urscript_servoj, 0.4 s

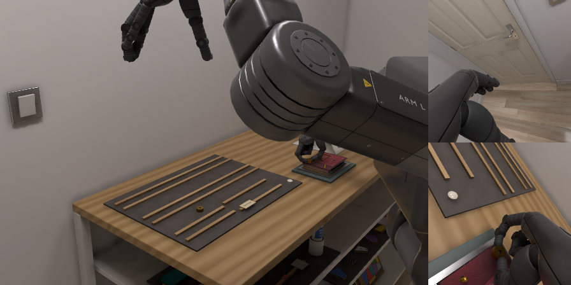R joints -44 38 64 84 84 -66 -52, 130 -678 37, 0 0 -100, 100 -8 0, 3, tips 10 33 107, 26 59 109, 6 44 69, -10 41 62, -21 40 56. L joints 112 22 -61 88 74 -112 59, 466 82 531, 0 0 -100, -100 0 0, 96, tips 15 12 123, 21 -106 124, 4 -106 125, -13 -107 122, -28 -104 102. Torso joints 360. Base. Camera 331 787 646, 8 -93 -35, -100 -9 0
servoj([-0.7709, 0.6619, 1.1110, 1.4575, 1.4612, -1.1513, -0.9090]) # right
rq_move(247) # right
set_thumb([0.010, 0.033, 0.107]) # right
set_index([0.026, 0.059, 0.109]) # right
set_middle([0.006, 0.044, 0.069]) # right
set_ring([-0.010, 0.041, 0.062]) # right
set_little([-0.021, 0.040, 0.056]) # right
servoj([1.9476, 0.3906, -1.0623, 1.5380, 1.2869, -1.9497, 1.0293]) # left
rq_move(0) # left
set_thumb([0.015, 0.012, 0.123]) # left
set_index([0.021, -0.106, 0.124]) # left
set_middle([0.004, -0.106, 0.125]) # left
set_ring([-0.013, -0.107, 0.122]) # left
set_little([-0.028, -0.104, 0.102]) # left
set_torso([0.360])
set_base([0.000, 0.000, 0.0000])

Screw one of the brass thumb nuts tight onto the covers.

servoj([-0.7710, 0.6613, 1.1104, 1.4580, 1.4600, -1.1504, -0.9084]) # right
rq_move(255) # right
set_thumb([0.019, 0.038, 0.104]) # right
set_index([0.019, 0.055, 0.106]) # right
set_ring([-0.010, 0.041, 0.061]) # right
set_little([-0.022, 0.040, 0.055]) # right
set_base([0.000, 0.000, 0.0001])
